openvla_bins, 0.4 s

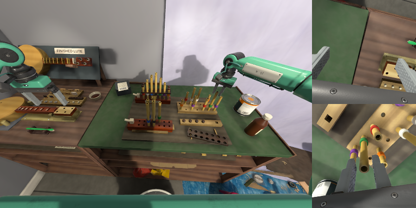R 393 -72 678, 0 71 70, -74 -47 48, 27. L -469 -7 469, 0 72 70, -100 0 0, 110. Base. Camera 1523, 0 -72 -70

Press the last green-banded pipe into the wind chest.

128 128 128 129 128 128 0 128 128 128 128 128 128 255 128 128 128
